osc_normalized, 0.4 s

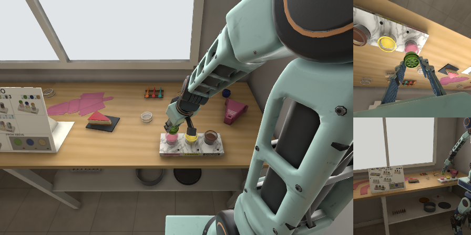R 434 150 1007, 33 23 -91, -57 82 0, 44. Base. Camera -1 135 1533, 67 0 -74, 0 -100 0

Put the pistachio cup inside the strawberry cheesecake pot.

[-0.016, 0.020, -0.051, -0.001, -0.001, 0.006, 0.39, 0.000, 0.000, 0.000]
